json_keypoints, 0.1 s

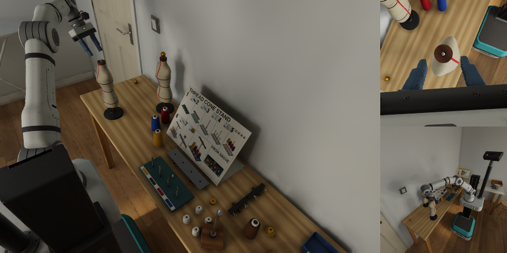R 563 -366 394, -44 -22 -87, -45 89 0, 55. Base. Camera -548 -70 919, 55 -47 -69, -61 -79 5
{"arm": {"points": [615.6, -339.6, 499.2, 580.4, -399.5, 394.3, 546.2, -332.4, 394.5]}, "base": [0.0, 0.0, 0.000]}

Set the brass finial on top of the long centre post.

{"arm": {"points": [615.8, -339.7, 499.0, 580.6, -399.6, 394.2, 546.4, -332.5, 394.4]}, "base": [1.3, 0.0, 0.000]}
